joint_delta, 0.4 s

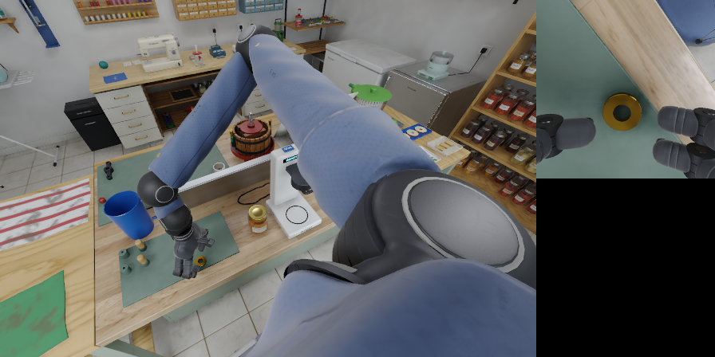R joints 95 33 -126 127 -60 -17 59, 526 -148 43, 1 0 -100, -49 87 -1, 48, tips 0 -36 158, 15 35 160, -15 34 160. Torso joints 901. Base. Head -47 46. Camera 112 -65 808, 47 -51 -72, -73 -68 0

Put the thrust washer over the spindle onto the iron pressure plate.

R500501500498500501498501i500500500m500501500 B500500500 E500500
